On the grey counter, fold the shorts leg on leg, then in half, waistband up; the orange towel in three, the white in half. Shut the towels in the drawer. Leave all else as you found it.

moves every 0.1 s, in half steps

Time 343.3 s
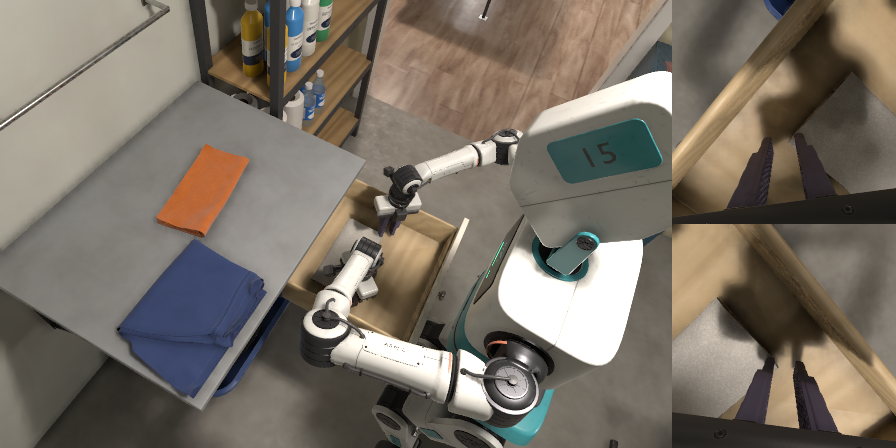C556 R578794440500600500597500522026e648715466 L549794383500600501461499592029e522696319

R506484502500500500506 L500482497
R504480501 L501478498
R503476500500500500508 L502476497498500499505
R502472501 L501474496
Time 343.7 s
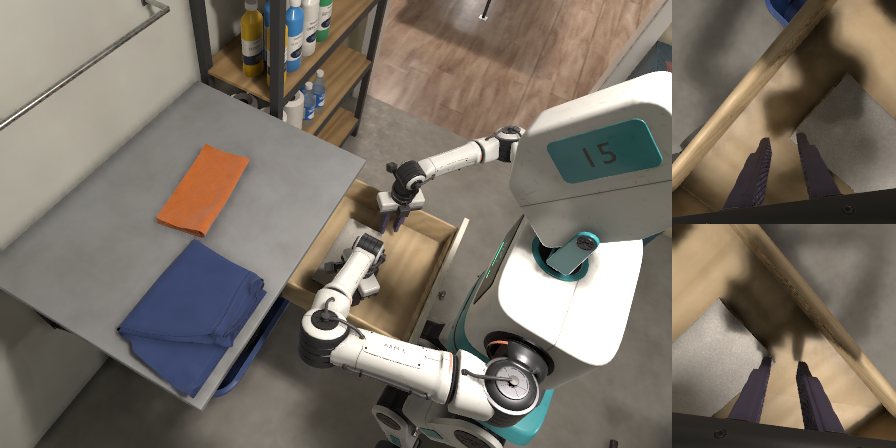C556 R579789441500600500597500523034e649713467 L549789382500600500461500592034e521693318

R502468501500500500505 L501470496500504500500
R497462500499500502500 L502462494500512503500
R494456501500498503504 L505454494500520503503
R489446502502498504500 L506446492500524503500
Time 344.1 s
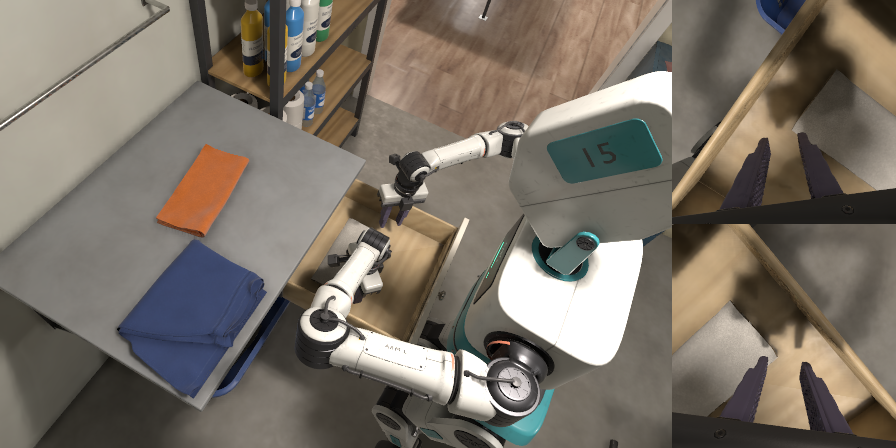C556 R578780441498600500597502523043e649710469 L550780381499600501471499596037e520688317

R487438500501498506505 L506440489500524503500
R484432501501498506500 L505442486500524503500
R483430503499496504503 L507450483499526504500
R480432503501496506500 L507464483499528504500
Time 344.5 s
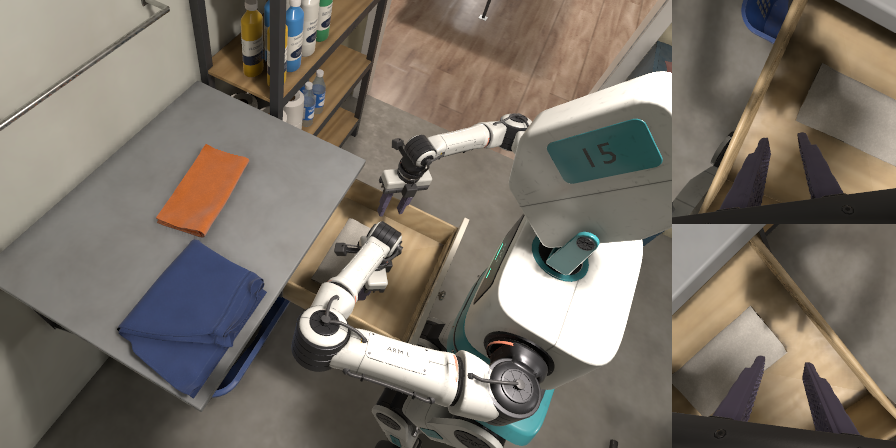C556 R574765441493600500596506525051e648705470 L551768378495600502491497600037e519680313

R479432505502496507503 L509476482500530503503
R478430506502496507500 L507486473500532503500
R474428508502496507503 L506490465499534504500
R471428509503496510500 L507492458498536506500
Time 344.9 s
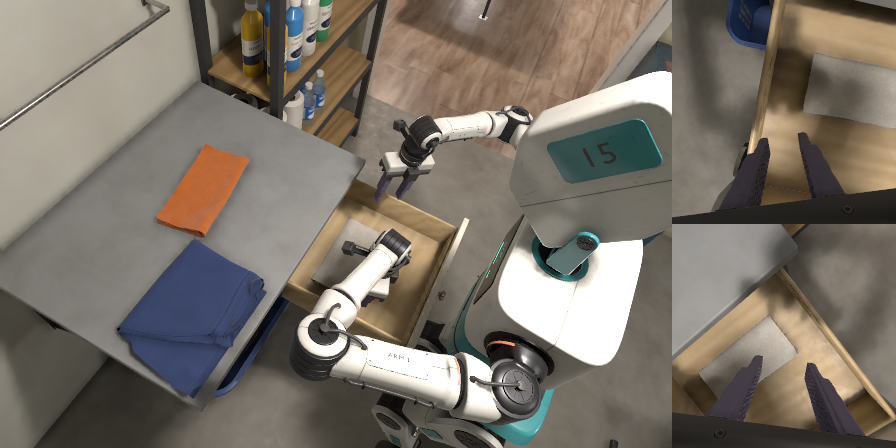C556 R569749443487599502595511529057e645700471 L553765371493600504517497599040e518677309

R471430509503496510500 L506494452498536506500
R470432510504496508500 L507496450498534503500e496484465
R471438509502496507503 L504498454498530503500
R477452508501496506500 L505500464499522502500
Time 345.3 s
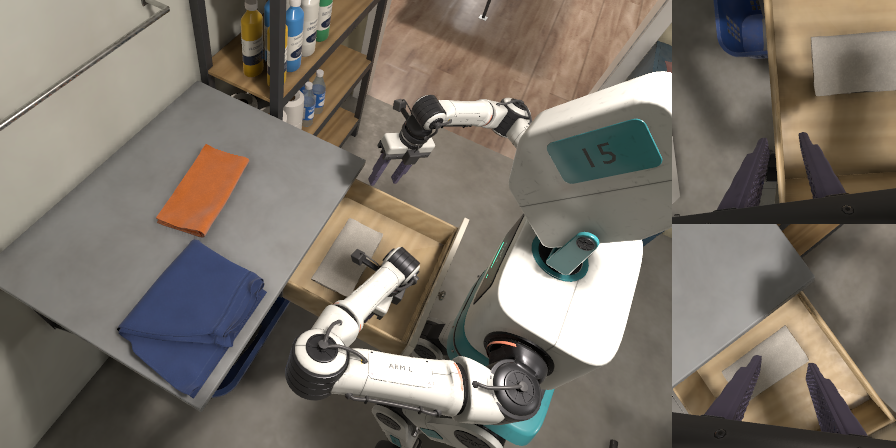C556 R563735445481598504593517532060e640694472 L554764361491599505541499591040e517674301

R484466505502498504500 L505500474499516502500
R490482503 L501500486
L499500494
R500500500
L500500500500500500500
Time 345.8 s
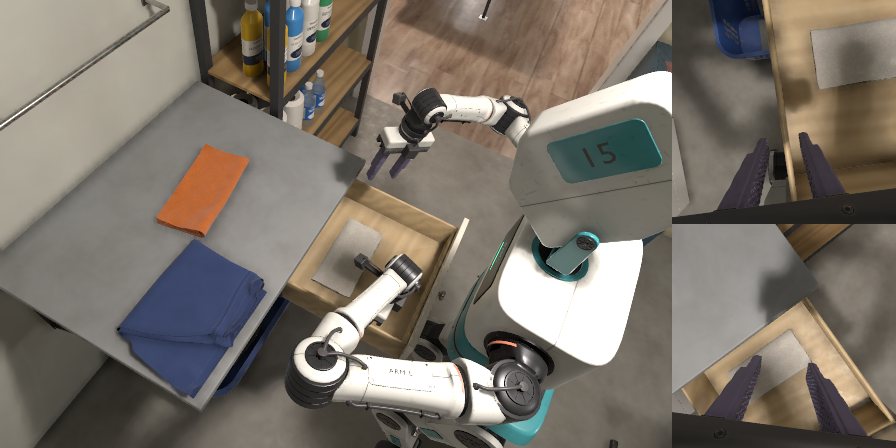C556 R561731445480598504593518532060e638692472 L555764358491599505545500589040e517674298

hold
L500506500
L500512500
L500520500
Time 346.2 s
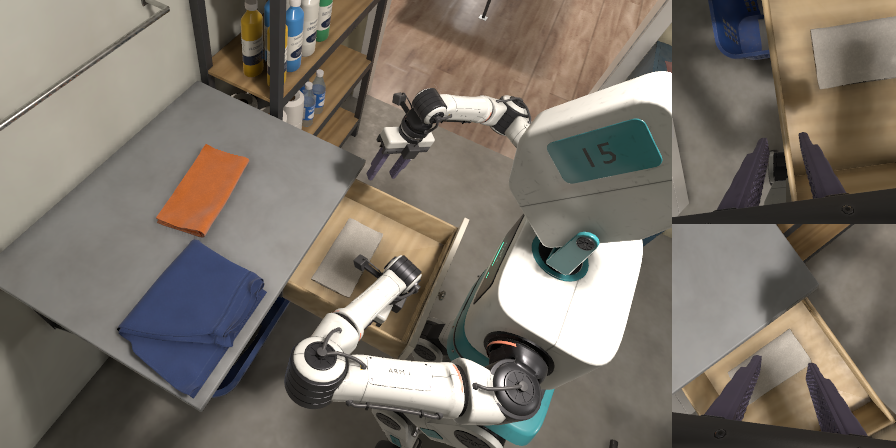C556 R561731445480598504593518532060e638692472 L555766358491599505545500589040e517675298

L500526500500500500497
L500530500
L498532499
L498532499
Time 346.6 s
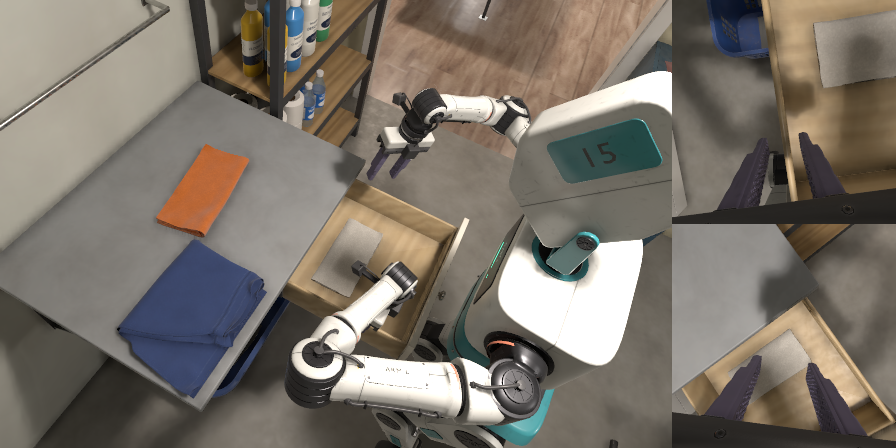C556 R561731445480598504593518532060e638692472 L554772358491599505545500589037e517679299

L500532500500500500500
L500530500
L501526498
L500520500
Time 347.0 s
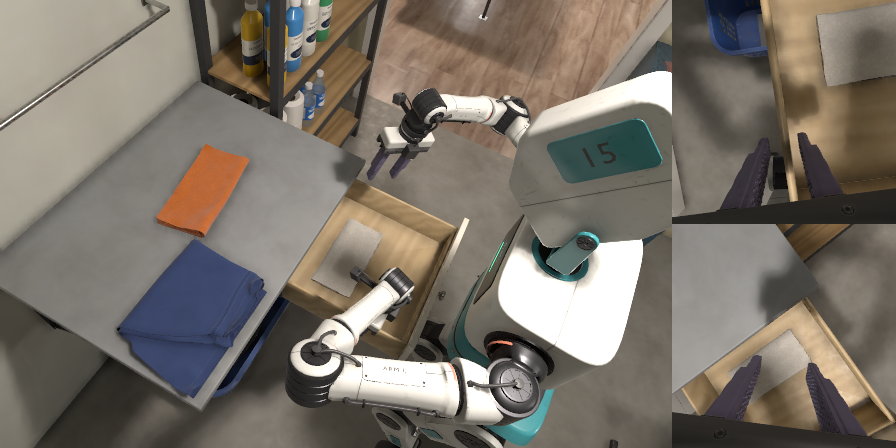C556 R561731445480598504593518532060e638692472 L555779358491599505545500589037e517683300

L500514500
L500508500
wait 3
L500500500500500500463
hold
hold
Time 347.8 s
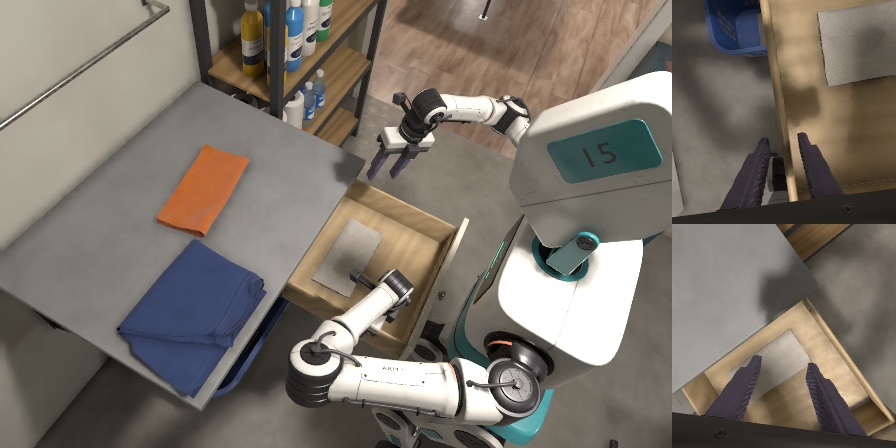C556 R561731445480598504593518532060e638692472 L555780358491599505545500589037e517684300

hold
hold
hold
hold
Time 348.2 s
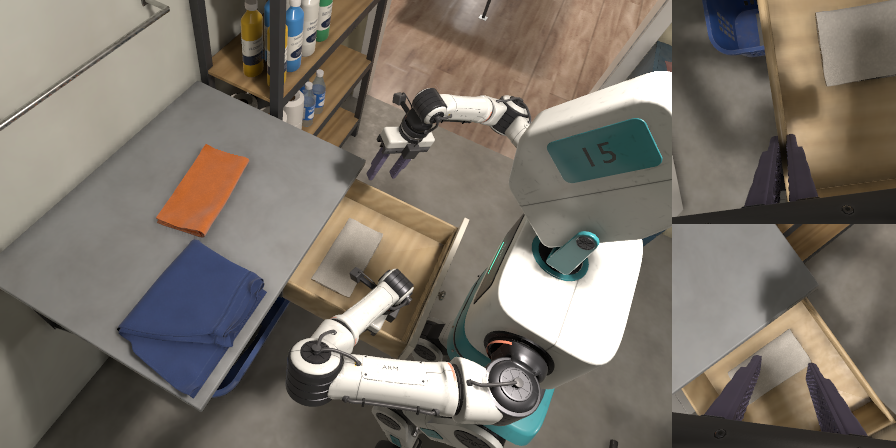C556 R561731445480598504593518532060e639692472 L555780358491599505546500589009e517685301

hold
hold
R500500500
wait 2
L495500496
L492500497
L487500500
L482500504
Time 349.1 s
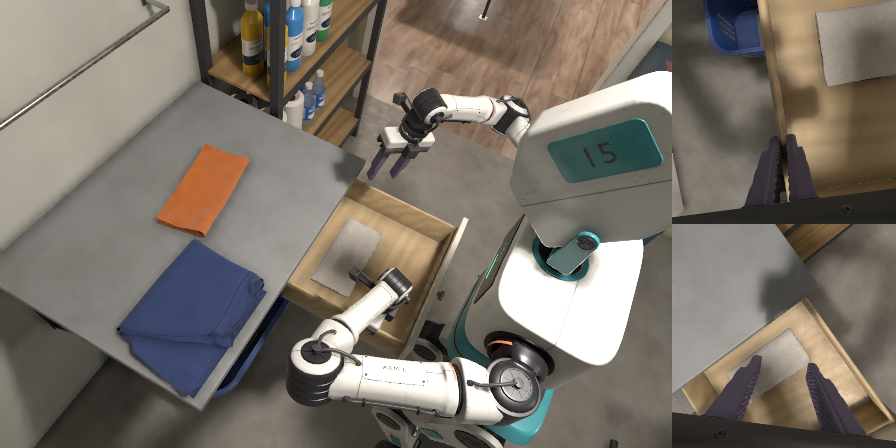C556 R561731445480598504593518532060e639692472 L554780359491599505546500589009e517684301

L478500506
L471500509
L467500511
L466500512
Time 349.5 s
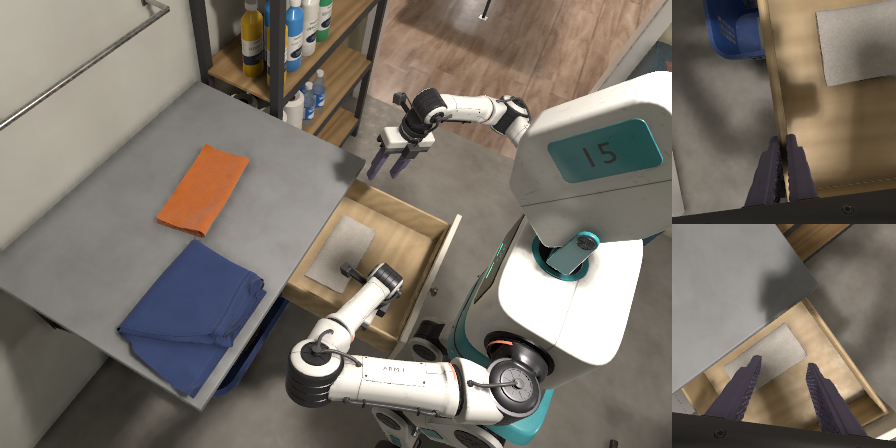C556 R561731445480598504593518532060e639692472 L549780361491599505546500589009e517684300

L466500512
L466500512
L466500512
L466500512
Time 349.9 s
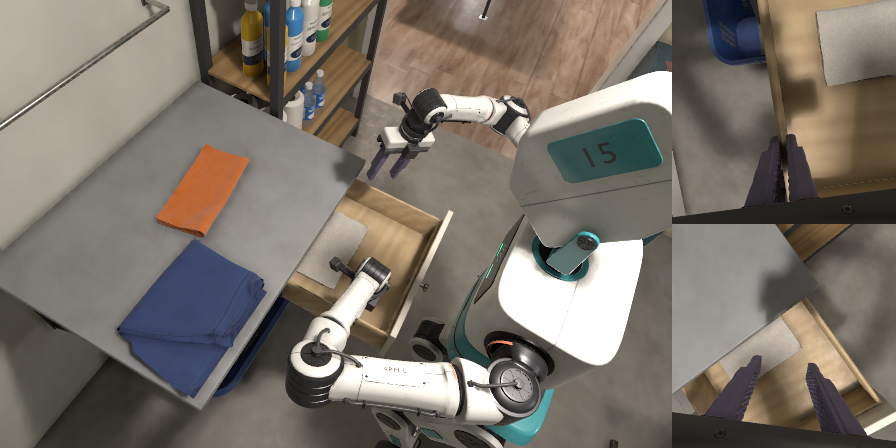C556 R561731445480598504593518532060e639692472 L543780364492600504546500589009e517683300

L463500513
L463500513
L463500513
L465500514
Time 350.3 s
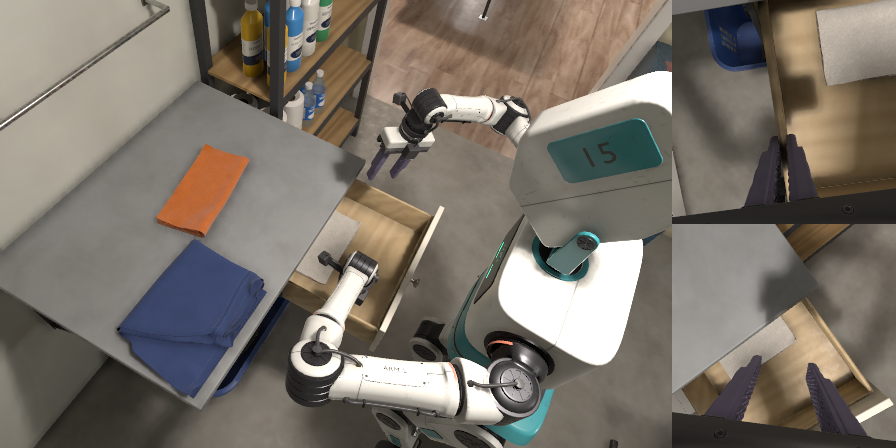C556 R561731445480598504593518532060e639692472 L536780368492600504546500589009e517683300

L465500514
L466500512
L466500512
L467500511
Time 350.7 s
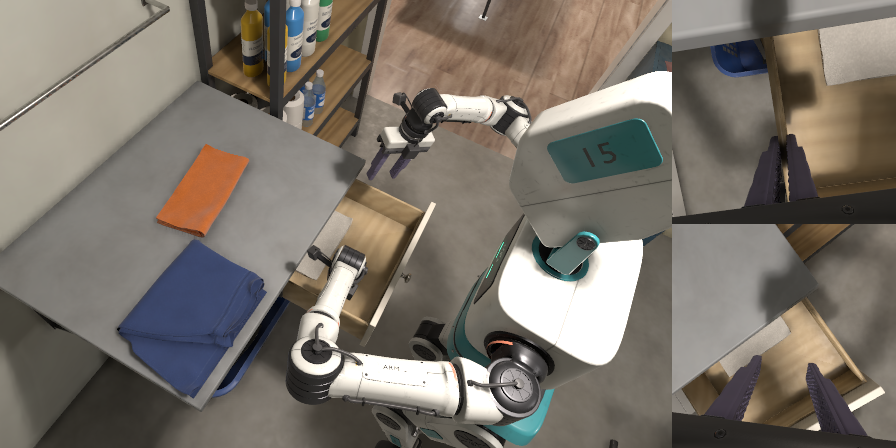C556 R561731445480598504593518532060e639692472 L530780371492600504546500589009e517683301

L470500510
L474500508
L478500506
L482500504
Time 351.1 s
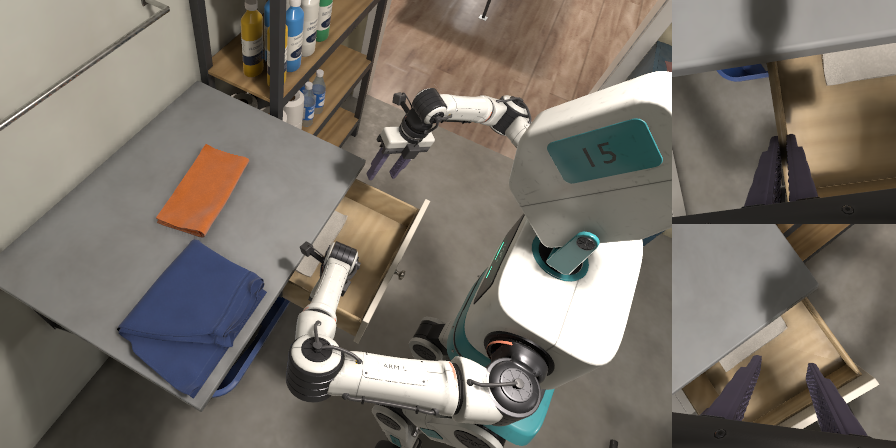C556 R561731445480598504593518532060e638692472 L526780373492600504546500589009e517683302

L486500502
hold
hold
L500500500500500500500
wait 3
L500500500500500500527
hold
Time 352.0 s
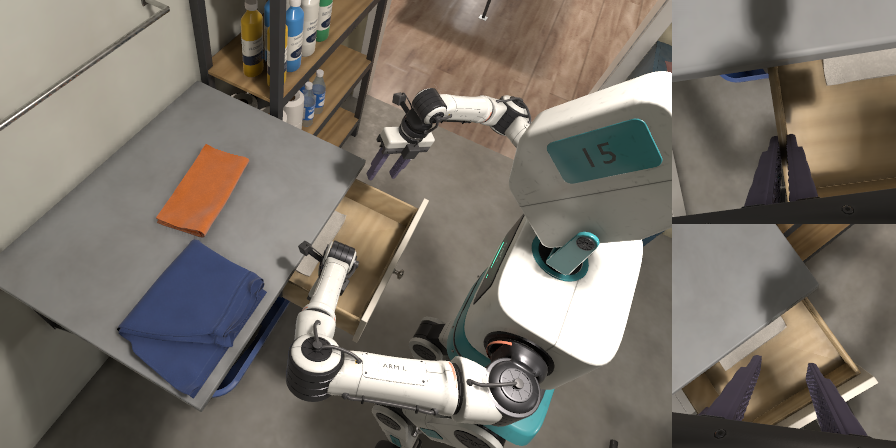C556 R561731445480598504593518532060e638692472 L526780373492600504546500589009e517684303

hold
hold
hold
hold
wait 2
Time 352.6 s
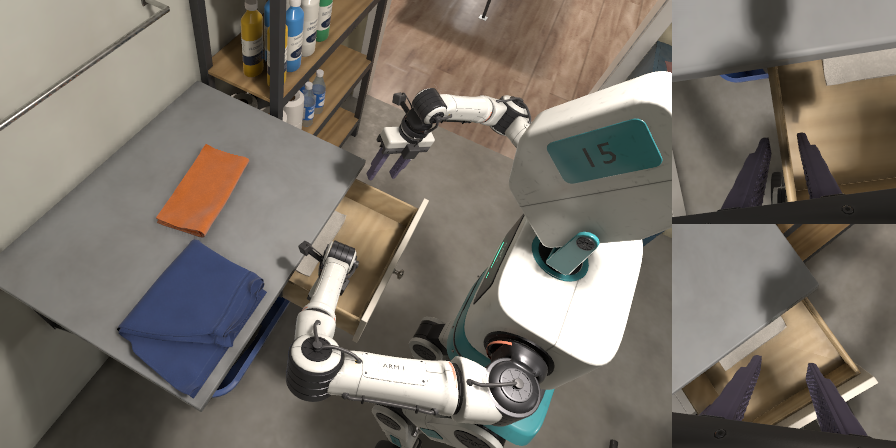C556 R561731445480598504593518532060e639692472 L526780373492600504546500589036e517684303

L497492498502498501500
L494482495502496504503
L495470496502492504500
L497462498502490501500
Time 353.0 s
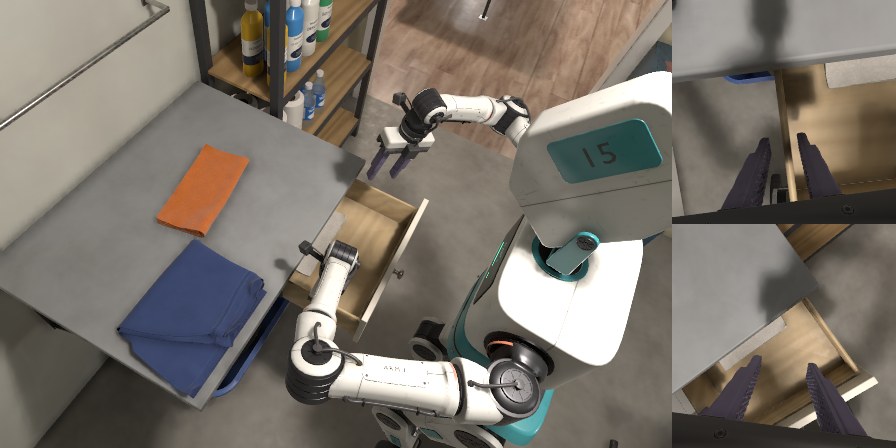C556 R561731445480598504593518532060e639692472 L525777372490599505542500591036e517681301

L498454499502488501500
L501448498502486501506
L500444500503484502500
L499442502504480501503
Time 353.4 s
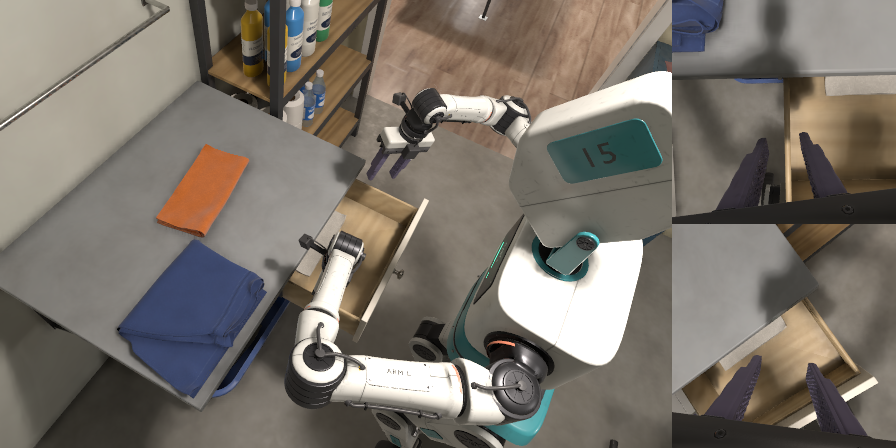C556 R561731445480598504593518532060e639692472 L525765372488599506533498595042e517676298

L499438502504472501500
L495436504506468502504
L496436505506466502500
L495436506507466500504e505466494
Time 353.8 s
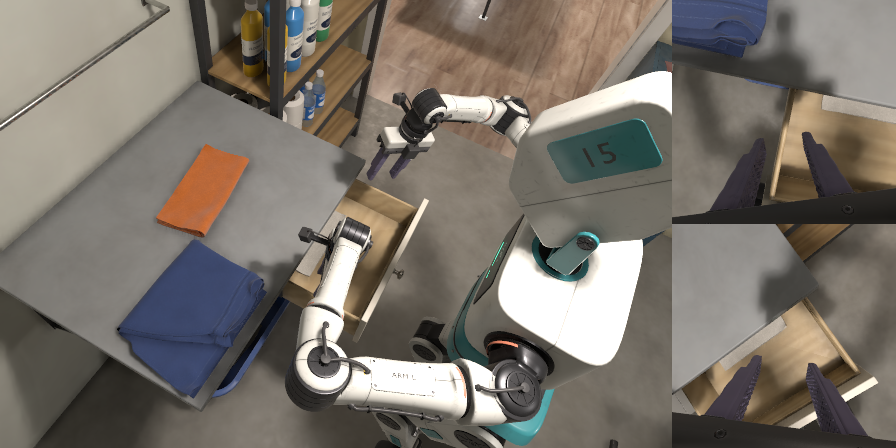C556 R561731445480598504593518532060e639692472 L524751373485599507510494599049e518670296

L493440510509466502500e507464498
L490444510509464502504
L486448512509466502500
L480450513509468502503
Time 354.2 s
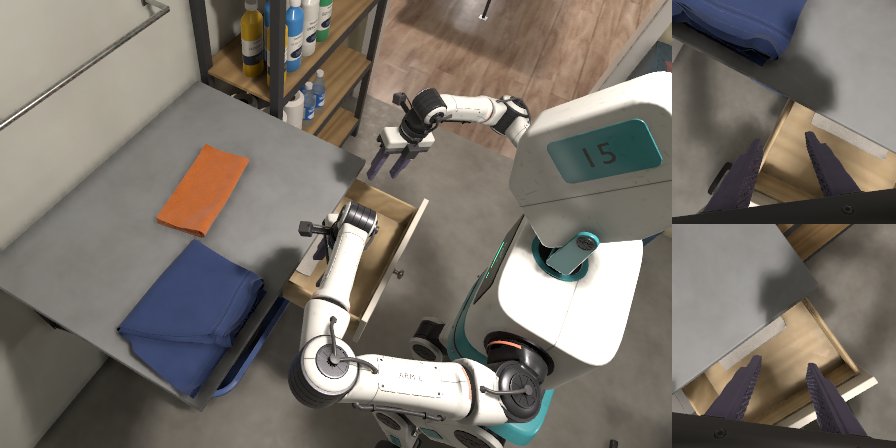C556 R561731445480598504593518532060e639692472 L522738375481598510483487598057e519663295

L479456515509470502500
L478462516508472503500
L480472513506478502500
L486482509504484501500
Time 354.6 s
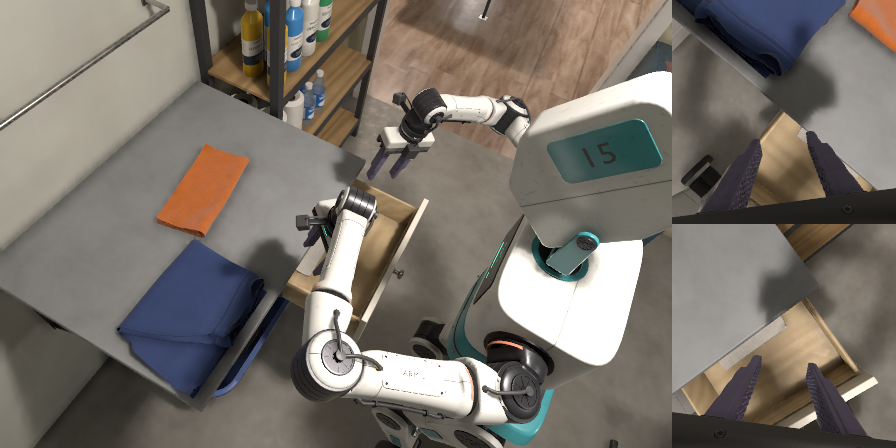C556 R561731445480598504593518532060e638692472 L517730378478597511463481591060e520660296

L494492505
L499498502500498500503
L500500500
hold
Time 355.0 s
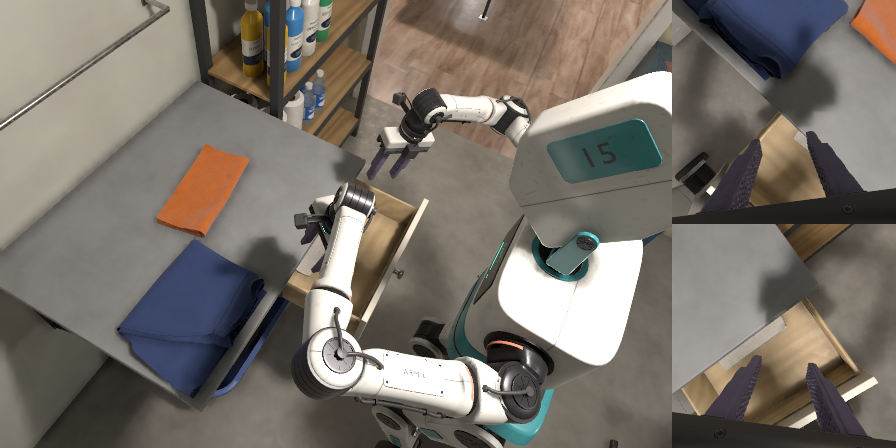C556 R561731445480598504593518532060e638692472 L516728379477597511460480589060e520659297

hold
hold
hold
B504500502
B516500506
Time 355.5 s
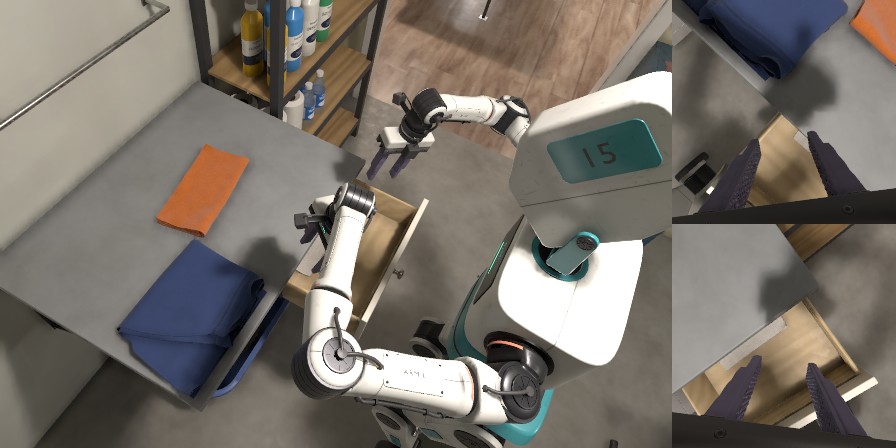C556 R561731445480598504593518533060e638692472 L516728379477597511460480589063e520659297

B531500512
B544501517
B551501520
B552501521
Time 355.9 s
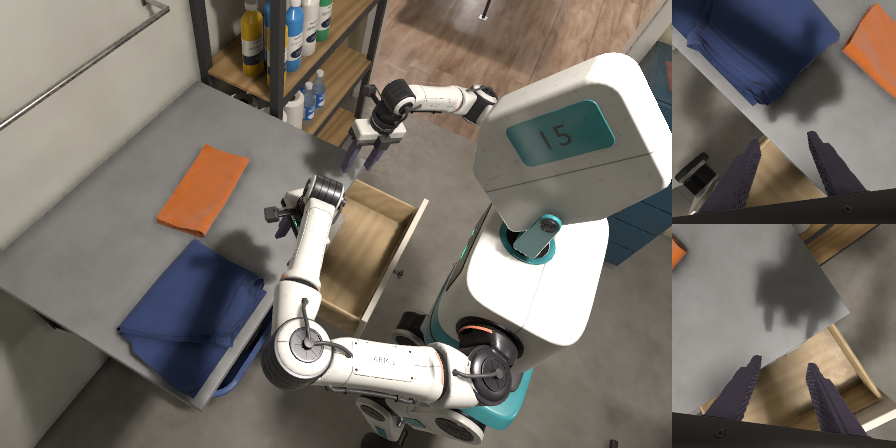C556 R540731450480598503591518537060e616692481 L499729382477597510455480587063e507659300

B547501519
B535501514
B520500507
hold
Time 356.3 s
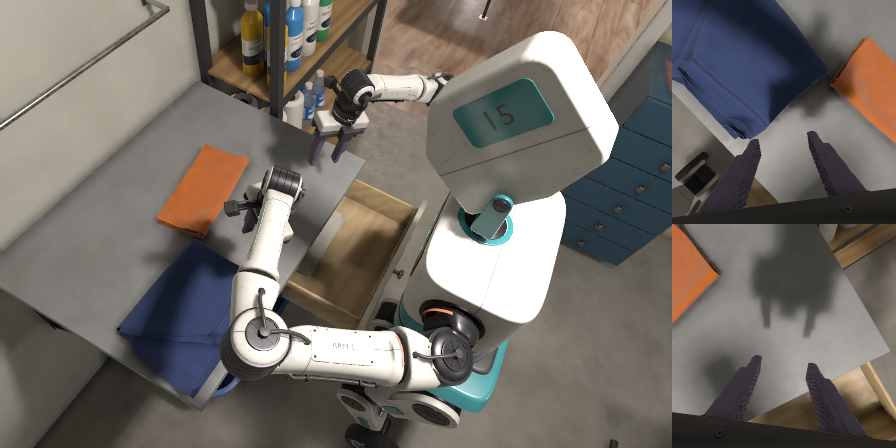C556 R521732454480598502590517541060e596692488 L483729384477597509451481585063e494659303

hold
hold
hold
hold
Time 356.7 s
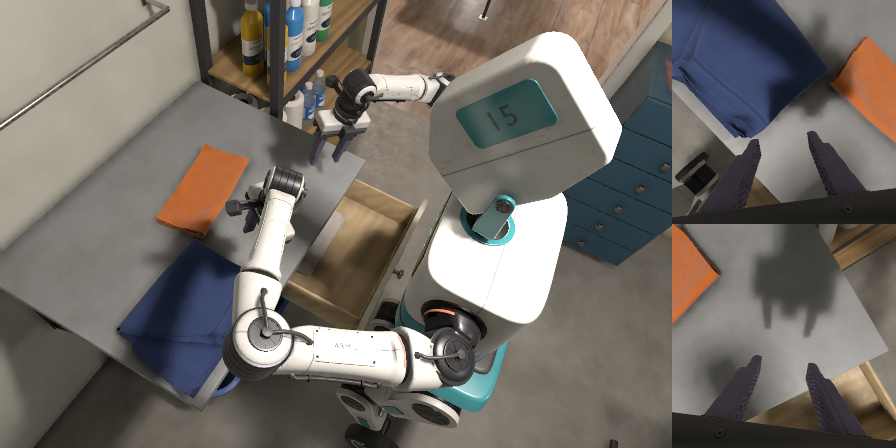C556 R522731454480598502589518541060e597692488 L484729384477597509452480585063e495659303

hold
hold
R486502502 L491502506
R471504506500500503500 L480506510502500501500
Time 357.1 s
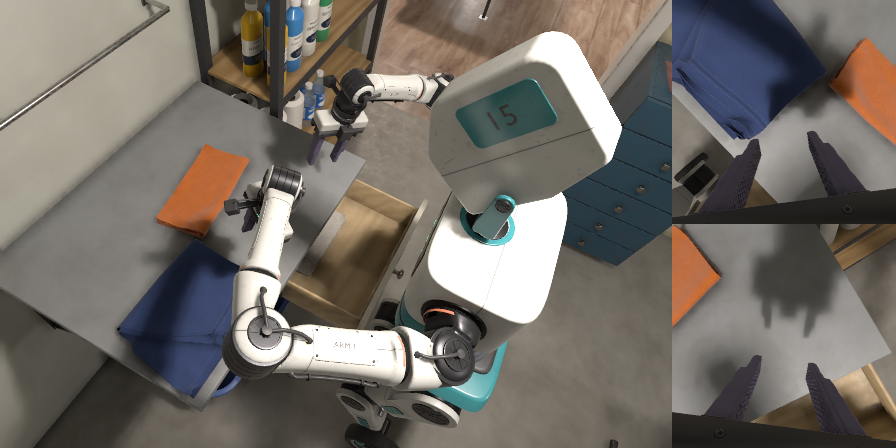C556 R520732455479598502589518541060e596692487 L482729385476597509452480585063e495659303

R454508511502500504500 L469510515
R442510514502502507500 L463512520503498502500
R432510514502502507500 L455514524
R425510517502500507500 L451516526503498502500
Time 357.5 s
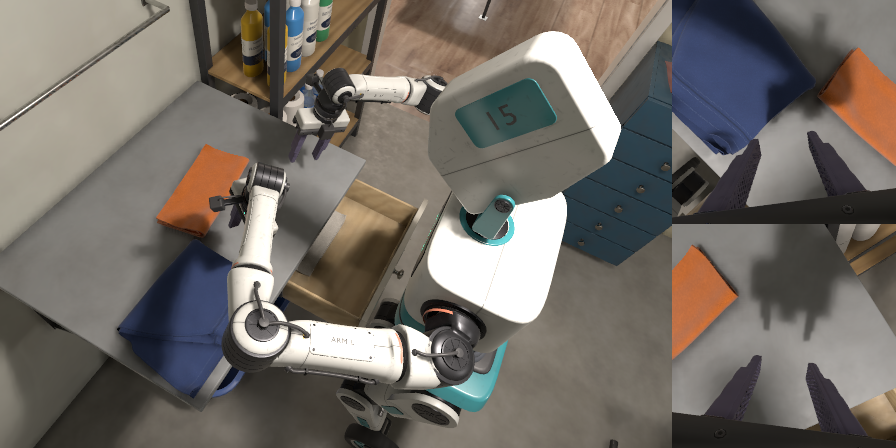C556 R506734457475597504589521541060e589693485 L473732389475596510451478584063e494662307

R423512517502500507500 L450516528505498504500
R423512517503502510500 L450516528504500505500
R423510517503502510500 L450514528504500505500
R421510519503500510500 L449514529505498504500
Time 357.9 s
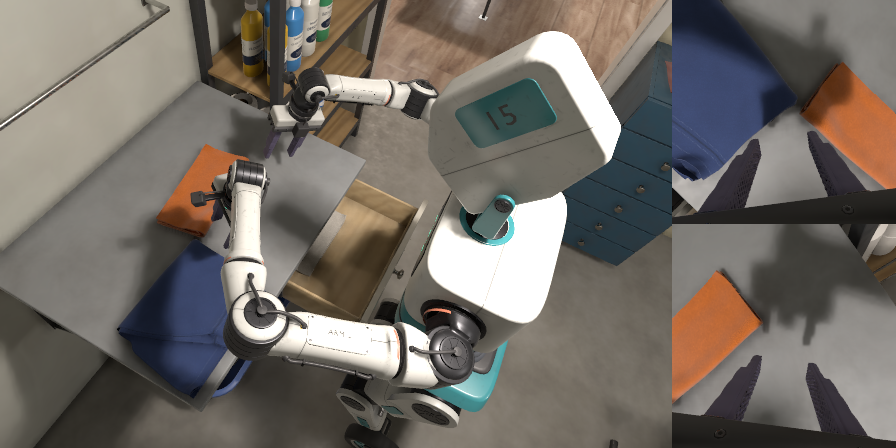C556 R489736461471595505588525540060e579693479 L462735395473595513451475583063e493666312

R421512519504500508500 L447516528505498504500
R423512517504500508500 L450516528
R428510516503502510500 L455514524502498504500
R437508515501502508503 L461512523505498504500
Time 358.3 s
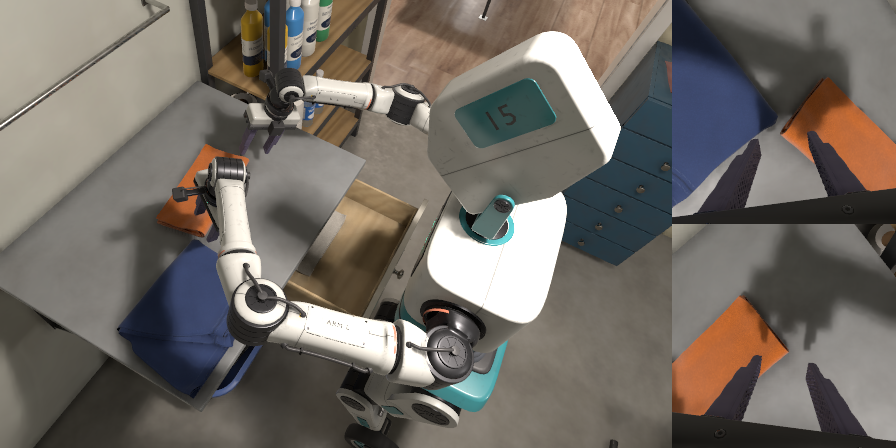C556 R473739465466594507587529540060e570692471 L451739401471595514450472582063e493669319

R450506510502500507500 L468508516
R465504507 L477506511
R482502504 L490502507500500503500
L496500502
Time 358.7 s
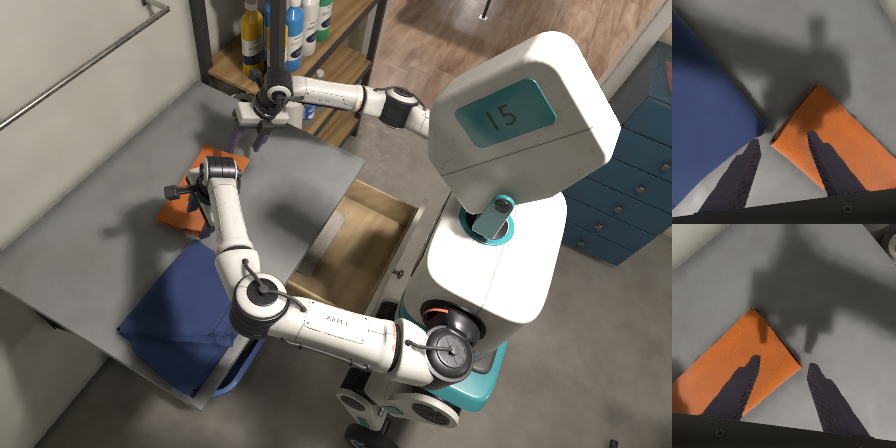C556 R466740466464593508586530540063e565690466 L447740403470594515450471582063e493671322

hold
hold
L500500500
hold
hold
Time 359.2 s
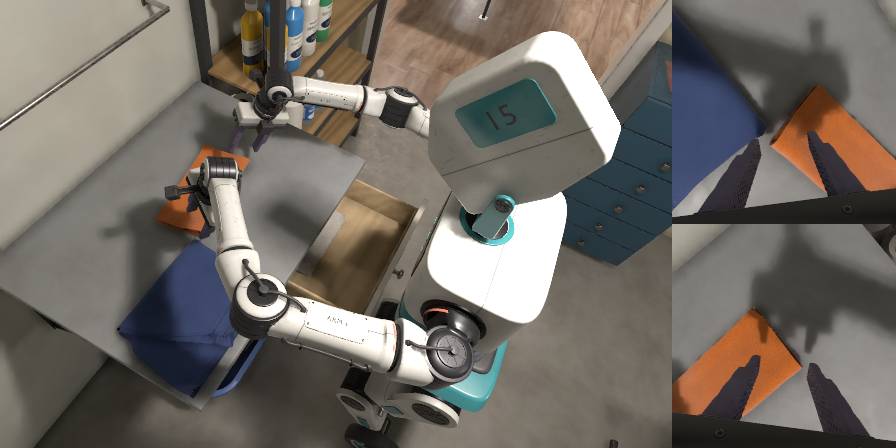C556 R466740466464593508586530540063e565691466 L447740403469594515450471582063e493671322

R496506499501502498500 L499506504500500497500
R494512498502504497500 L500512510498498496500
R491518498504506495500 L499518514496496495500
R490522500506506492503 L498522516495496494503
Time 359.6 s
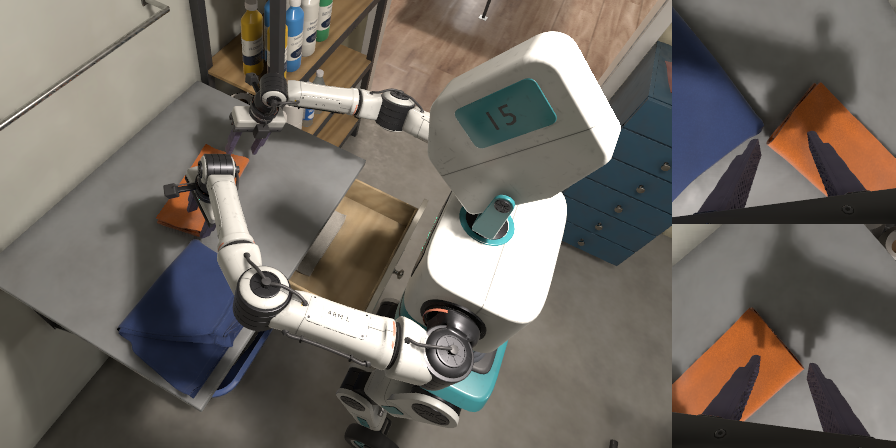C556 R465743466467594511589527538063e562690464 L447743405473595513448474581063e494673326

R491524498507508490500 L498524513494494491500
R494522498506508492500 L498524509494494491500
R497520500504506495500 L501522506496496495500
R499518502501502498500 L500518503
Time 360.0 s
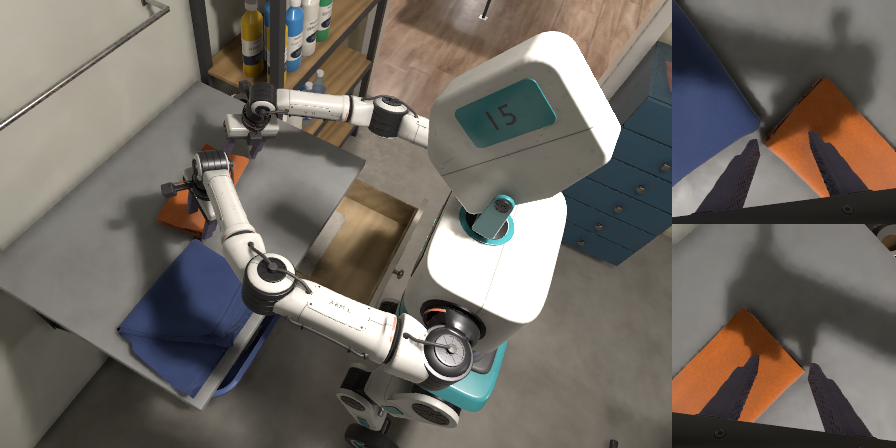C556 R464748466472595516592521534066e557690457 L446748407478597509444480580066e496676335

R500516500 L500512500
R501512498 L500510500
R500506500 L498508499
R500504500 L500506500
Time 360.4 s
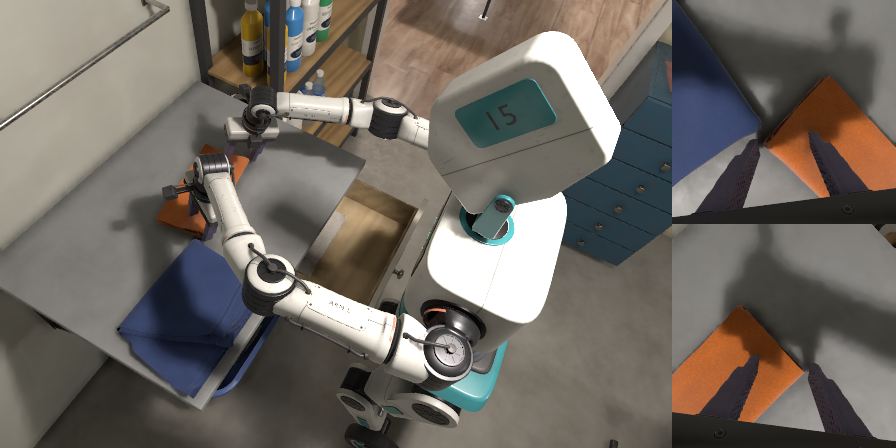C556 R464750466472595516591521535066e558691457 L446750407477597509444480580066e496678335

R500502500 L500502500
hold
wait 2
R500502500 L500500500
R500504500 L500504500
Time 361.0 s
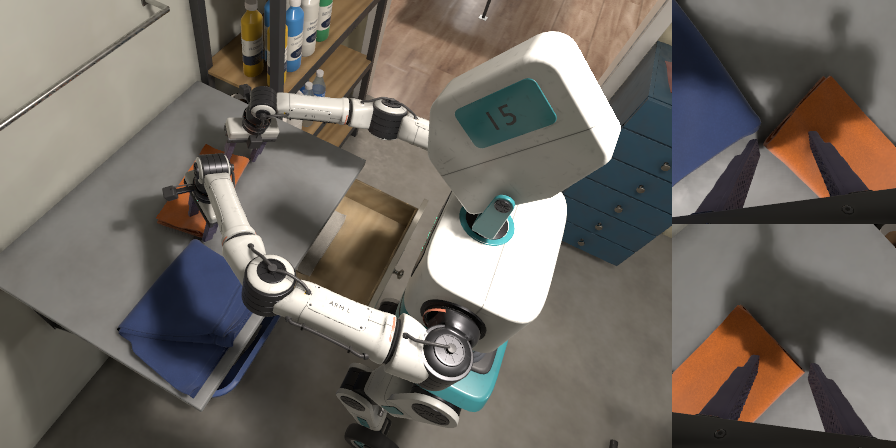C556 R464750465472595516591521535066e558691457 L446750407477597509444479580066e496678335

R500506500 L500508500
R500510500 L500510500
R500512500 L500510500498500499500
R500510500 L500510500
